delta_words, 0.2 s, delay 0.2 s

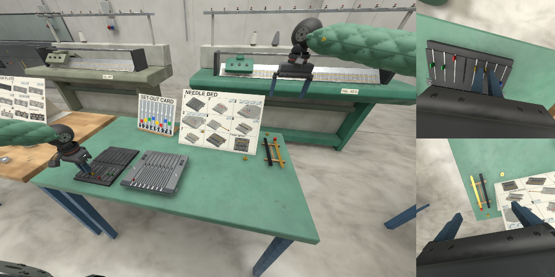R 332 220 603, 0 100 0, -98 0 20, 110. L -587 540 462, 0 100 0, -98 0 19, 12. Base. Head 12 37. Camera 590, 0 60 80, 100 0 0

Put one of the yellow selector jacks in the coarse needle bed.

R right 0 tipaway 0 L down 15 away 1 close 12 B500500500
